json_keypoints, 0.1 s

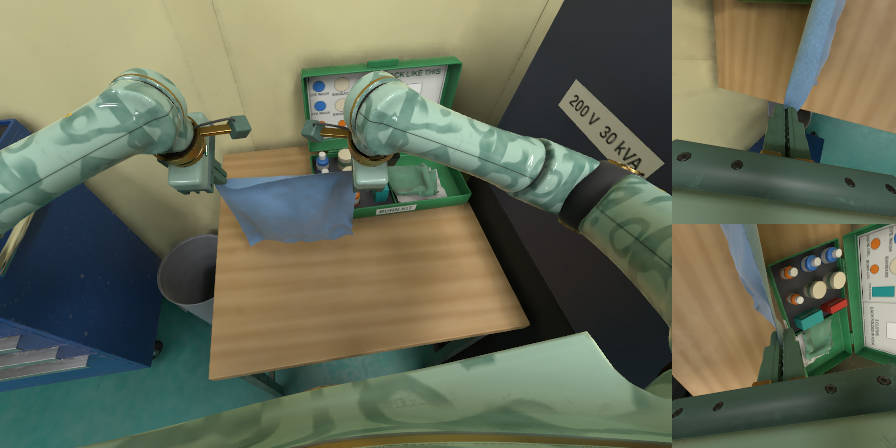R 475 -132 275, 41 -3 -91, 90 -14 41, 2. L 516 118 277, 37 -10 -92, -92 14 -38, 2. Base. Head -11 56. Camera 105 -14 687, 55 -11 -83, -20 -98 0
{"right": {"points": [425.9, -129.4, 383.9, 465.2, -130.9, 270.0, 484.9, -134.0, 279.0]}, "left": {"points": [472.1, 130.2, 388.3, 506.3, 119.2, 273.3, 526.2, 116.3, 281.5]}, "base": [0.0, 0.0, 0.000], "head": [-0.199, 0.980]}

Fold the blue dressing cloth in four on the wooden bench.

{"right": {"points": [423.0, -128.5, 374.4, 460.5, -129.7, 259.7, 482.5, -133.1, 269.6]}, "left": {"points": [471.6, 130.0, 377.2, 503.7, 119.4, 261.4, 525.9, 116.1, 270.4]}, "base": [-0.1, 0.1, 0.000], "head": [-0.198, 0.980]}
